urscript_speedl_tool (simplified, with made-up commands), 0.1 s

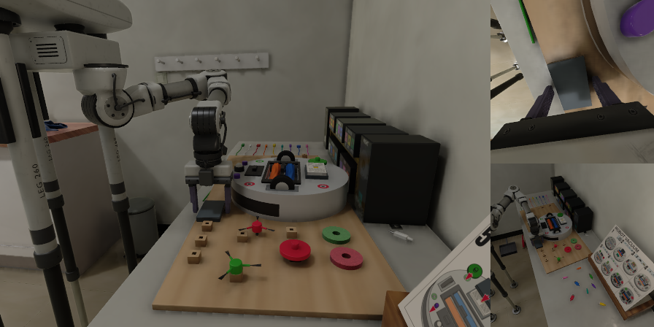R -94 312 648, 0 100 0, 100 0 -8, 74. Base. Camera 339, -1 29 96, 100 2 0

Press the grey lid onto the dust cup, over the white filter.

speedl(in_tool([0.000, 0.000, 0.000, 0.00, 0.00, 0.00]), a=5)
rq_move(177)
set_base([0.000, 0.000, 0.00])
